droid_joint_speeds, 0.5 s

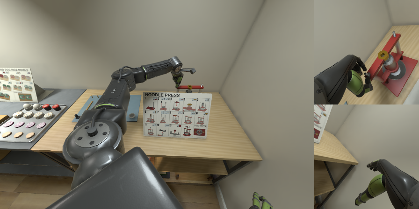R joints 26 47 -90 129 -47 -86 96, 368 -134 71, 58 0 -81, 81 -1 58, 96, tips 15 -12 123, 21 106 124, 4 106 125, -13 107 122, -28 104 102. L joints 82 59 -79 69 62 -63 41, 612 487 220, -1 0 -100, -90 -44 1, 10, tips 18 -29 107, 18 -65 108, 7 -44 73, -10 -42 64, -22 -40 57. Torso joints 450. Base. Head 51 43. Camera 75 67 645, 46 57 -68, 78 -63 0

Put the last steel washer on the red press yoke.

[0.00, 0.00, 0.00, 0.00, 0.00, 0.00, 0.00, 0.00, 0.000, 0.000, 0.000, 0.000, 0.000, 0.000, 0.000, 0.000, 0.000, 0.000, 0.000, 0.000, 0.000, 0.000, 0.000, 0.02, 0.44, 0.11, 0.40, 0.11, -0.12, -0.10, 0.94, 0.000, -0.007, -0.003, 0.001, 0.003, -0.001, -0.001, 0.000, 0.002, 0.000, 0.001, 0.003, 0.000, 0.001, 0.002, 0.000, 0.000, 0.000, 0.000, 0.00, 0.00]
